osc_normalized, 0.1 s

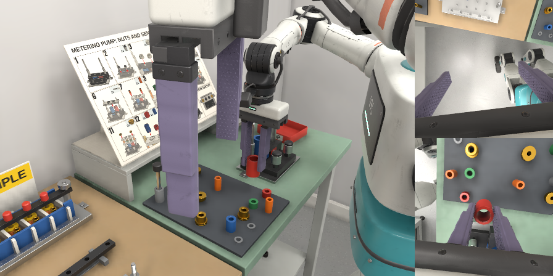R 359 -136 86, 0 0 -100, 95 -32 0, 33. L 330 320 366, 0 0 -100, 0 -100 0, 128. Base. Camera 240 609 549, 27 -84 -47, -95 -31 0

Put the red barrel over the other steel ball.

[-0.043, -0.085, 0.108, 0.000, 0.000, 0.000, 0.65, 0.000, 0.000, 0.000, 0.000, 0.000, 0.000, -1.00, 0.000, 0.000, 0.000]
